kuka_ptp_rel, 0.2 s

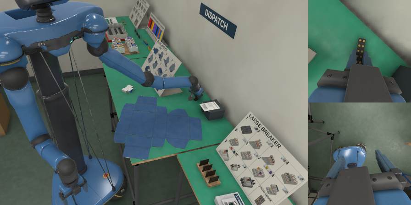R joints 4 1 112 0 -113 -4, 431 -239 20, 0 0 -100, 0 -100 0, 94. L joints 58 42 44 -21 -60 42, 385 827 19, -3 53 -85, 100 5 0, 21. Torso joints 699. Base. Camera 1077 -450 1076, -51 59 -63, 73 68 4

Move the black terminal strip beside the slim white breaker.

R: PTP_REL {A1 0.06, A2 -0.01, A3 0.01, A4 0.02, A5 0.01, A6 -0.05}
L: PTP_REL {A1 0.01, A2 -0.22, A3 0.68, A4 0.09, A5 -0.41, A6 -0.20}
L: GRIP(14.1)
